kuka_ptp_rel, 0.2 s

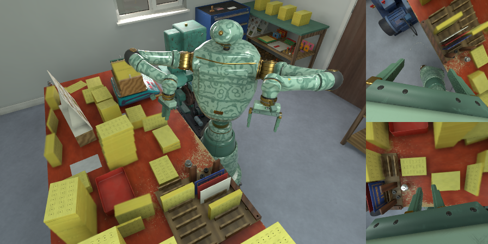R joints 124 58 -117 135 116 -100 141, 377 -262 329, 20 -14 -97, -58 -81 0, 23. L joints 122 60 -100 126 130 -106 100, 408 246 412, 24 0 -97, 1 -100 0, 110. Torso joints 387. Base. Camera 1229 157 1156, -69 -25 -68, -31 95 -4

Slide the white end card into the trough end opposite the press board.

R: PTP_REL {A1 -0.05, A2 0.30, A3 -0.02, A4 0.00, A5 -0.11, A6 0.01, A7 -0.26}
L: PTP_REL {A1 0.06, A2 -0.28, A3 -0.02, A4 -0.03, A5 0.05, A6 -0.01, A7 0.23}
SET_base({forward 12.5, left 46.2, turn_left 6.57})
